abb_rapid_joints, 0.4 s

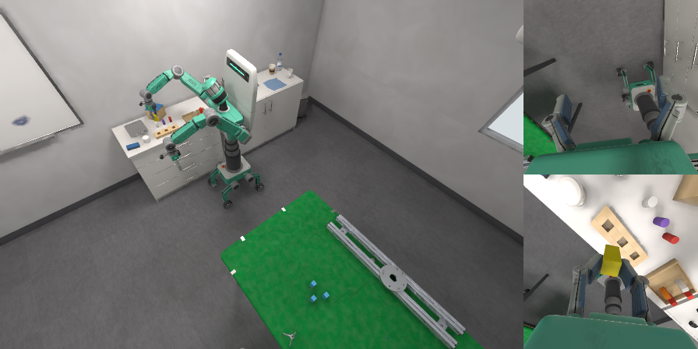R joints 147 38 26 88 -46 -76 71, 530 -414 227, 0 1 -100, -79 -61 -1, 26. L joints 144 -4 5 78 0 -66 6, 580 227 219, 0 0 -100, 0 -100 0, 116. Torso joints 221. Base. Camera 738 1511 1582, -37 -50 -79, -82 57 3
T_ROB_R: MoveAbsJ [147.1,38.1,26.2,87.6,-45.9,-76.2,71.3], vmax, fine, tool0;
T_ROB_R: g_MoveTo 26.1;
T_ROB_L: MoveAbsJ [144.2,-3.8,4.7,78.3,0.4,-65.6,5.9], vmax, fine, tool0;
T_ROB_L: g_MoveTo 116.0;
Set_torso [220.9];
Set_base [0.0,0.0,0.0];

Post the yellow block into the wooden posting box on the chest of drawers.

T_ROB_R: MoveAbsJ [151.0,45.8,20.2,84.6,-50.4,-79.4,61.8], vmax, fine, tool0;
T_ROB_R: g_MoveTo 0.0;
T_ROB_L: MoveAbsJ [144.2,-3.7,4.7,78.3,0.3,-65.6,5.8], vmax, fine, tool0;
Set_base [0.0,0.2,0.0];
